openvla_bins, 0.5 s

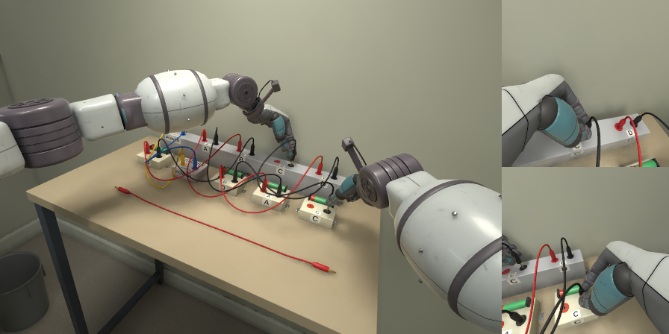R 219 84 738, -49 45 75, 77 -19 61, 0, tips 19 46 153, 24 71 155, 9 56 79. L 123 -49 871, 43 89 12, -38 30 -88, 0, tips 18 -47 153, 24 -72 156, 9 -56 79. Base. Camera 483, 11 -87 -48

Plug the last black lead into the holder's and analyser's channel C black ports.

127 136 132 128 128 128 0 128 128 128 128 128 128 128 128 128 127 135 132 128 128 128 0 128 128 128 128 128 128 128 128 128 128 128 128
